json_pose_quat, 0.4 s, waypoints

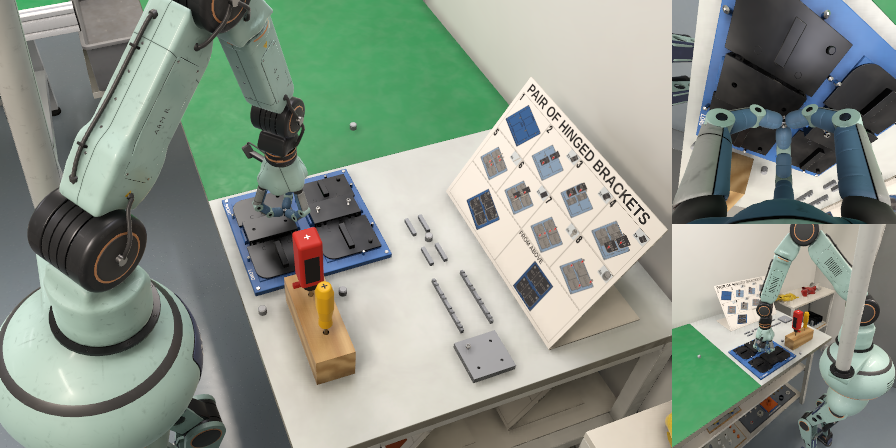R 329 221 853, -1 -1 -100, 100 -2 -1, 6, tips 0 -11 132, 9 5 132, -10 5 132. Base. Camera 72 -754 1927, 24 63 -74, 93 -36 -1
{"arm": {"position": [0.329, 0.221, 0.853], "rotation": [0.001, 0.713, 0.701, -0.008], "gripper": 0.006, "thumb": [0.000, -0.011, 0.132], "index": [0.009, 0.005, 0.132], "middle": [-0.010, 0.005, 0.132]}, "base": [0.000, 0.000, 0.000]}

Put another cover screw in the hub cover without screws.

{"arm": {"position": [0.330, 0.221, 0.836], "rotation": [0.003, 0.713, 0.701, -0.013], "gripper": 0.003, "thumb": [0.000, -0.010, 0.132], "index": [0.008, 0.005, 0.131], "middle": [-0.008, 0.005, 0.131]}}
